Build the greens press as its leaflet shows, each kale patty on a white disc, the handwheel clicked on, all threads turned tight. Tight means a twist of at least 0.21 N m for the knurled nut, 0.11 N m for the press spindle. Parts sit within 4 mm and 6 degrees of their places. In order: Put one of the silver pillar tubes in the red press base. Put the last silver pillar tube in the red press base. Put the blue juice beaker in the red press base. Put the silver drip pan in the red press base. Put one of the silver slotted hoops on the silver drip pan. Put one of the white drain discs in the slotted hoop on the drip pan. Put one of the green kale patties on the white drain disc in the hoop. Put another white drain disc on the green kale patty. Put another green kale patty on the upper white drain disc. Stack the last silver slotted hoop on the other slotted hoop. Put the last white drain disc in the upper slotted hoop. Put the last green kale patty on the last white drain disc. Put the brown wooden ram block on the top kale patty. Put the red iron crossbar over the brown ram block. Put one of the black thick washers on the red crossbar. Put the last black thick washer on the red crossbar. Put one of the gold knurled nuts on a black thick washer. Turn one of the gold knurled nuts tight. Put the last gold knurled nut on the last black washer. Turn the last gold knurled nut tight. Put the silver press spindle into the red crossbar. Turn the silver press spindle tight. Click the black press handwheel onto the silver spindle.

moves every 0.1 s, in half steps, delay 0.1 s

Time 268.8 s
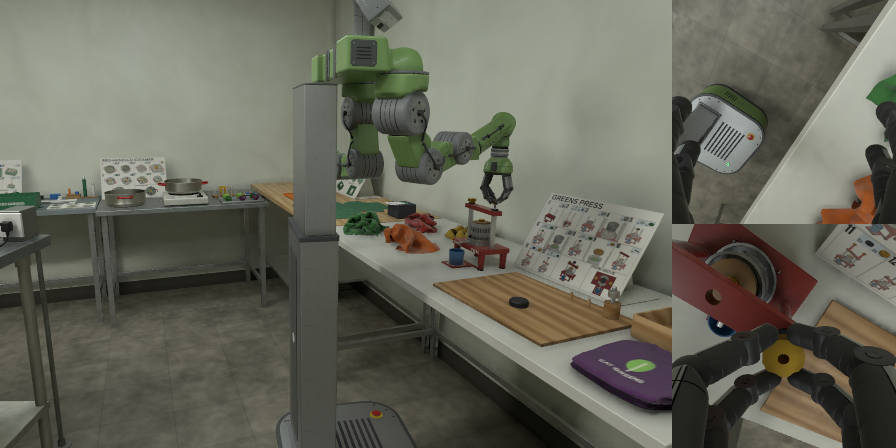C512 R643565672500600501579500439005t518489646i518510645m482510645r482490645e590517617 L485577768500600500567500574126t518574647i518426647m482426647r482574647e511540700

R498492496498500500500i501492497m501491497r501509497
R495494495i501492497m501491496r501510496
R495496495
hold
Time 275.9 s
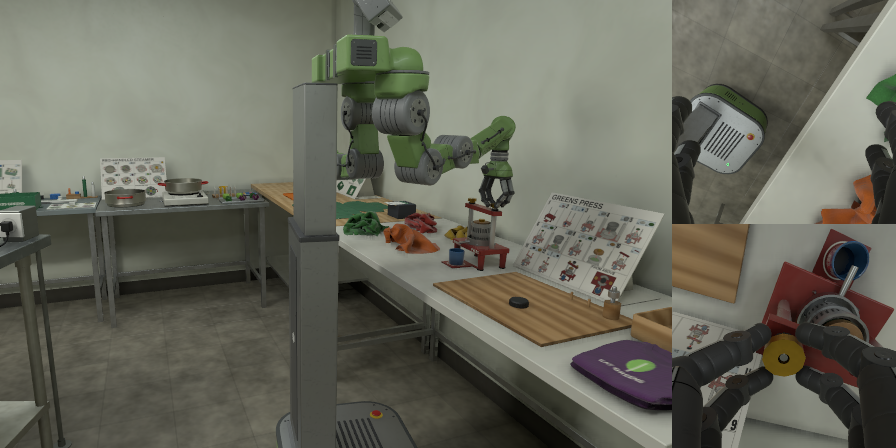C512 R643568671499600500428500569017t519483646i518517646m482517646r482483646e590520617 L485577768500600500567500574126t518574647i518426647m482426647r482574647e511541700

R498498496500390500500m500501500r500499500e500494500
R498498496502390500500e500502502
R498500498500390500500e500506502
R500498498500388500500e500500502
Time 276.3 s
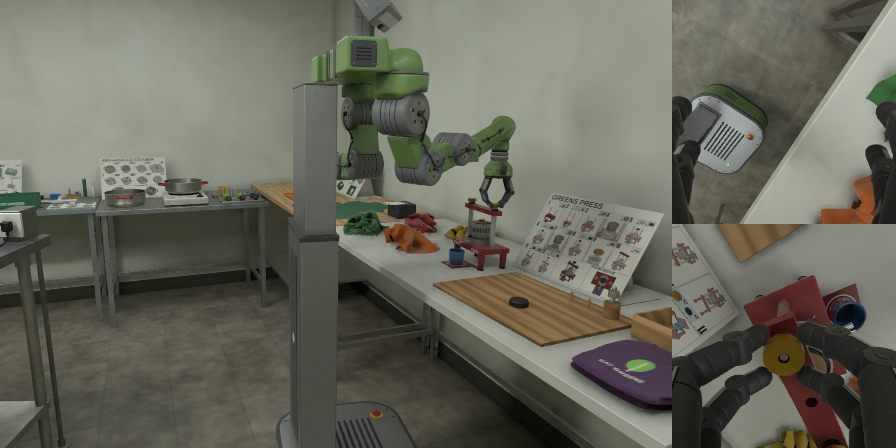C512 R643568671499600500400499498018t519483646i518517647m482517646r482482646e590518617 L485577768500600500567500574126t518574647i518426647m482426647r482574647e511541700

R498498498500388500500
R498498496502388500500e498502500 Le500498502
R498498496502388500500
R498500496500388500500
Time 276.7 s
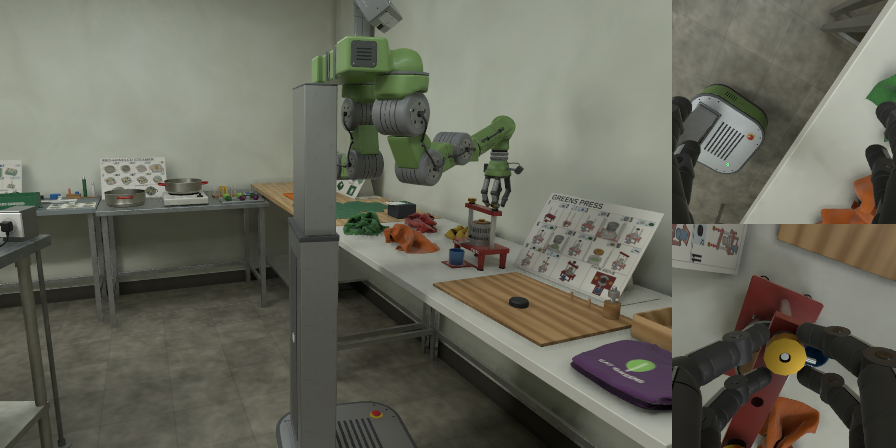C512 R643568671500600500431500427018t519483646i518517647m482518646r482482646e590518617 L485577768500600500567500574126t518574647i518426647m482426647r482574647e511541700

R500498498500388500500
R498498498500390500500
R498496498502390500500
R498498496502388500500
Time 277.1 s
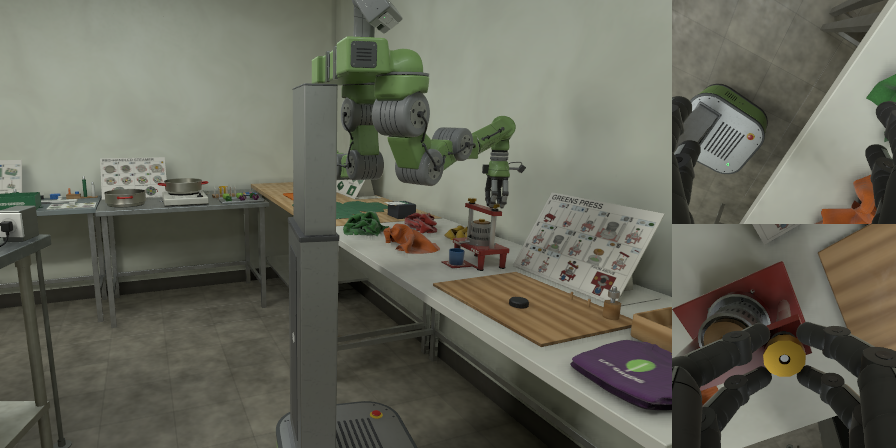C512 R643568671500600499504499400018t519483646i518517647m482518646r482482646e589515617 L485577768500600500567500574126t518574647i518426647m482426647r482574647e511541700

R498500496500388500500
R500498496500388500500
R498498498500390500500
R498498498502390500500
